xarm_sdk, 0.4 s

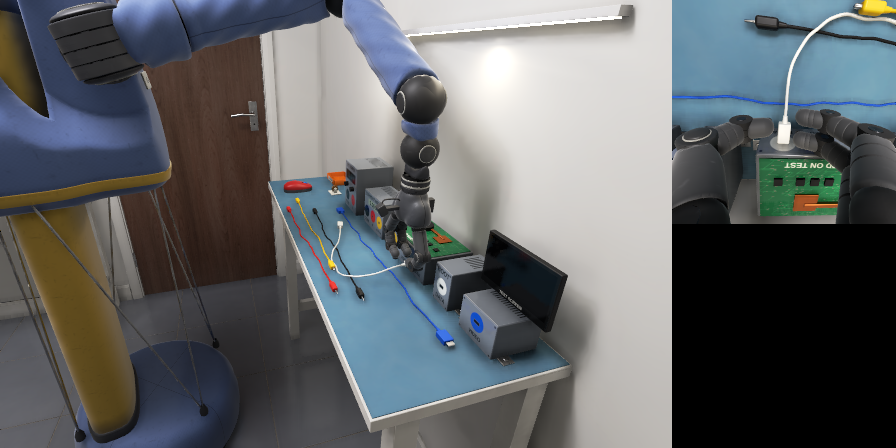R 596 -607 54, 0 5 -100, 20 98 5, 24, tips 0 -24 159, 15 23 160, -15 22 160. Base. Camera 98 -1185 491, 44 80 -42, 88 -48 0
arm.set_servo_cartesian([596.0, -606.5, 54.3, 177.4, -0.6, 168.3])
arm.set_gripper_position(131)
arm.move_thumb(0.0, -23.5, 158.8)
arm.move_index(15.2, 22.5, 159.9)
arm.move_middle(-15.2, 22.4, 159.8)
base.move(0.0, 0.0, 0.0)

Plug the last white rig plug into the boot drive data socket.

arm.set_servo_cartesian([539.4, -623.0, 94.9, 178.2, -0.3, 186.4])
arm.set_gripper_position(130)
arm.move_thumb(0.0, -23.9, 158.9)
arm.move_index(15.2, 22.4, 160.0)
arm.move_middle(-15.2, 22.8, 159.9)
